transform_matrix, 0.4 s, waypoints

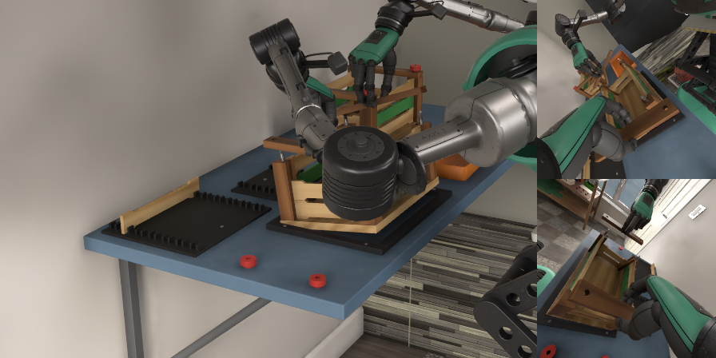R 472 -133 191, -1 1 -100, 24 97 0, 26, tips 15 26 124, 23 65 125, 7 68 125, -10 41 58, -22 41 53. L 434 178 191, 2 0 -100, 0 100 0, 25, tips 15 -26 124, 24 -66 125, 6 -66 125, -10 -41 58, -21 -40 52. Base. Camera -284 1435 667, 51 -79 -35, -84 -54 -3
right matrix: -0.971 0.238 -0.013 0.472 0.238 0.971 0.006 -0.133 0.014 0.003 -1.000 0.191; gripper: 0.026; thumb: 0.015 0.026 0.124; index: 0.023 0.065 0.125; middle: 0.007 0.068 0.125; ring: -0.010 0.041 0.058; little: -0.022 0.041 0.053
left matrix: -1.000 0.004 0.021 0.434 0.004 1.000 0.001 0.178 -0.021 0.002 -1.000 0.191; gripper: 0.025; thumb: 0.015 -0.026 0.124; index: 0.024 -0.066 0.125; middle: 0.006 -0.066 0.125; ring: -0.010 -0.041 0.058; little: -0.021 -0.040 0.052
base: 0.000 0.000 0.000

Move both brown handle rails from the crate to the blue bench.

right matrix: -0.745 0.667 -0.011 0.557 0.667 0.745 -0.001 -0.146 0.008 -0.008 -1.000 0.188; gripper: 0.015; thumb: 0.017 0.042 0.120; index: 0.022 0.060 0.124; middle: 0.006 0.058 0.122; ring: -0.010 0.042 0.056; little: -0.022 0.042 0.051
left matrix: -1.000 0.012 0.010 0.434 0.012 1.000 0.001 0.245 -0.010 0.001 -1.000 0.132; gripper: 0.010; thumb: 0.016 -0.043 0.120; index: 0.023 -0.059 0.123; middle: 0.006 -0.057 0.122; ring: -0.011 -0.042 0.056; little: -0.022 -0.042 0.051
